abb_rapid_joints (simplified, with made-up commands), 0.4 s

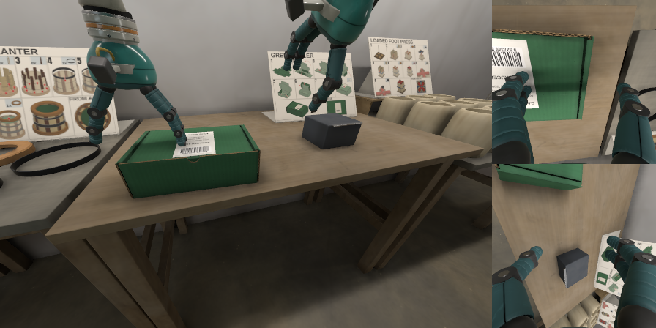R joints 105 83 -83 132 61 -71 79, 509 -227 966, 58 -2 -82, 82 4 58, 96, tips 0 -57 146, 12 56 147, -12 56 147. L joints 106 45 -84 89 90 -83 -26, 530 94 876, 4 9 -100, 5 99 9, 126, tips 0 75 146, 12 -74 146, -12 -74 146. Torso joints 435. Base. Head -15 31. Camera 190 -23 995, 83 -22 -52, -26 -97 0
T_ROB_R: MoveAbsJ [105.4,82.6,-83.2,131.7,61.1,-71.1,79.1], v10, fine, tool0;
T_ROB_R: g_MoveTo 95.9;
T_ROB_R: Set_thumb [0.0,-57.2,145.8];
T_ROB_R: Set_index [11.5,55.9,147.1];
T_ROB_R: Set_middle [-11.5,55.8,147.3];
T_ROB_L: MoveAbsJ [105.9,45.0,-84.3,88.8,90.2,-83.3,-26.5], v10, fine, tool0;
T_ROB_L: g_MoveTo 126.1;
T_ROB_L: Set_thumb [0.0,75.4,145.6];
T_ROB_L: Set_index [11.5,-73.9,146.4];
T_ROB_L: Set_middle [-11.5,-73.9,146.5];
Set_torso [434.9];
Set_base [0.0,0.0,0.0];
Set_head [-15.1,31.1];

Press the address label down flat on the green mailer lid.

T_ROB_R: MoveAbsJ [105.5,82.7,-83.1,131.8,61.2,-71.1,79.1], v10, fine, tool0;
T_ROB_R: g_MoveTo 104.3;
T_ROB_R: Set_thumb [0.0,-61.4,145.8];
T_ROB_R: Set_index [11.5,60.2,147.1];
T_ROB_R: Set_middle [-11.5,60.5,146.7];
T_ROB_L: MoveAbsJ [106.7,45.0,-84.1,88.8,90.7,-84.6,-26.4], v10, fine, tool0;
T_ROB_L: Set_thumb [0.0,74.9,145.7];
T_ROB_L: Set_index [11.5,-74.7,146.5];
T_ROB_L: Set_middle [-11.5,-73.3,146.5];
Set_base [0.1,0.0,0.0];
Set_head [-14.9,31.0];
